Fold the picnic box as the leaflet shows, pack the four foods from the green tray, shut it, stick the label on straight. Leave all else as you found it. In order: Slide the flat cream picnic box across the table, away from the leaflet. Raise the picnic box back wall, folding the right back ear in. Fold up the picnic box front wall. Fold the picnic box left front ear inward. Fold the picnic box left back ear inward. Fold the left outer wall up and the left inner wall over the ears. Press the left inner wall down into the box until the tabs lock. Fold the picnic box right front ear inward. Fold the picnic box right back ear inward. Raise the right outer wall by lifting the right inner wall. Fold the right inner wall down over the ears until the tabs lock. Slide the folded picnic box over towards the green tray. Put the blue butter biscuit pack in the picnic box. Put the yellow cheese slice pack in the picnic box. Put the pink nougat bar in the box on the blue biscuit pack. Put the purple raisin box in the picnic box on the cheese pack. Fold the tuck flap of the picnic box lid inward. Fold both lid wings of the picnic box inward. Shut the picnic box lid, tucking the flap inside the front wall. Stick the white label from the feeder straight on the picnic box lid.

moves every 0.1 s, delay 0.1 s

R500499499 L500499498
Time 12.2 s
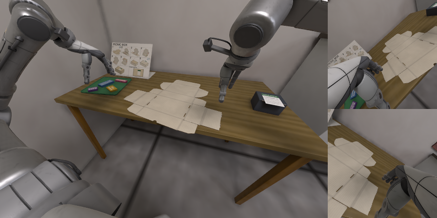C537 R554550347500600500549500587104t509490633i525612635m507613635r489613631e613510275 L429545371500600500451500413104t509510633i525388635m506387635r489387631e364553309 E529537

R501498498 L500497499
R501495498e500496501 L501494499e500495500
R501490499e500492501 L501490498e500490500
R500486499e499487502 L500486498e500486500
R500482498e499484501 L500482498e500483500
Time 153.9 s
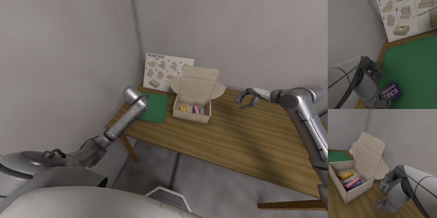C547 R606610362472595513484482597026t515529634i525571636m506572636r489573631e631605252 L450642386499600500540500408059t512487634i525412635m507412635r488411631e412632300 E517547

L500511499
L499518499
L499522500
L500522500
L500519499
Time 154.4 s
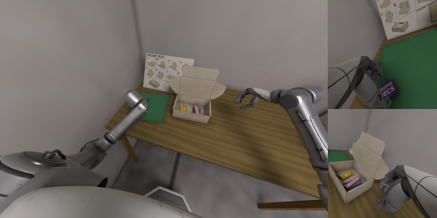C547 R606610362472595513484482597026t515529634i525571636m506572636r489573631e631605252 L450649386499600500540500408059t512487634i525411635m507411635r488411631e412634297 E517547

L499513498
L499507499
hold
L500500499
Lt500498500i500502500m500502500r500502500
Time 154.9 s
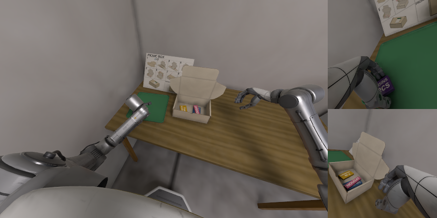C547 R606610362472595513484482597026t515529634i525571636m506572636r489573631e631605252 L450656386499600500540500408059t512487634i525411635m507411635r488411631e412635294 E517547

Lt501495500i500505500m500505500r500505500
Lm500505500
Lt501496500i500505500m500505500r500505500
Lt501496500i500505500m500505500r500505500
Li500505500m500505500r500505500
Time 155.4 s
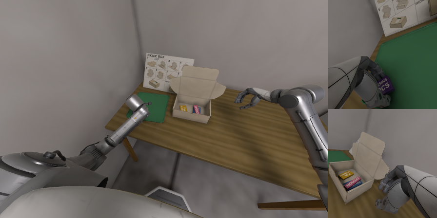C547 R606610362472595513484482597026t515529634i525571636m506572636r489573631e631605252 L450656386499600500540500408048t513481634i525417635m507417635r488417631e412635294 E517547

Lt501497500i500505500m500505500r500505500
Lt501496500i500504500m500505500r500505500
Lt499500500i501500500m500501500r500506500
Lt500493499i500502499m500501499r500501500
Lt501486498i499506499m500503499r500502499
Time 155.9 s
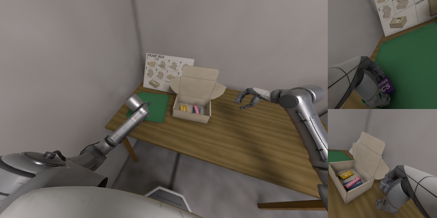C547 R606610362472595513484482597026t515529634i525571636m506572636r489573631e631605252 L450656386499600500540500408043t513481634i525422635m507422636r488423632e412635294 E517547

Lt501481496i499508498m500504498
Lt501483497
L499495499t501483496i499510498m500506498
L499488499t501483497e499496507
L500480500t501483497e499494511
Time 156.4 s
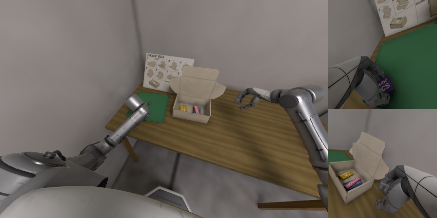C547 R606610362472595513484482597026t515529634i525571636m506572636r489573631e631605252 L450654386499600500540500408039t514478634i525423635m507422635r488423631e412635294 E517547

L500475500t501483497m499506499e501494513
L499478499t501483496e502495511
L500485499t501483496e502496508
L500492499t501483497
Lt501483497
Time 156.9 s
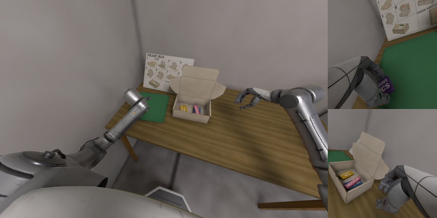C547 R606610362472595513484482597026t515529634i525571636m506572636r489573631e631605252 L450645386499600500540501408039t514478634i524423635m506423635r488423631e412633299 E517547

L499499499t500483497
Lt500482497
L500499500t500482497
L505497500500502500500t500482497
L511495500500506500500t500482496
L520492501500511500500t500482496
L528489503500515499500t500482496
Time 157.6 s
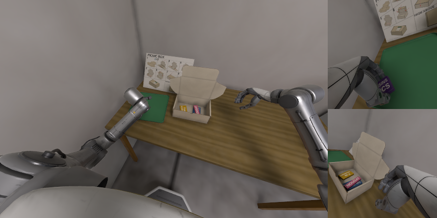C547 R606610362472595513484482597026t515529634i525571636m506572636r489573631e631605252 L453644386499600500536500407039t514478634i524423635m506423635r488423631e413632300 E517547

L533486504500518499500t500483496
L535486504500519500500t500483496
L535486504500519500500t500483496
L535486504500519499500t499483496e508489519
L535487503500519499500t499483497e508489519
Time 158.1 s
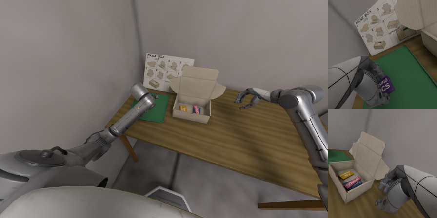C547 R606610362472595513484482597026t515529634i525571636m506572636r489573631e631605252 L469638388499600500507500400039t514478634i524423635m506423635r488423631e417629308 E517547

L534486503500519499500t499483497e510489519
L534486503500518499500t499483497e512489519
L535487503500518499500t499482496i500509499
L535489502500519499500t499482496m500505499
L533491502500519499500t499482496i500509498
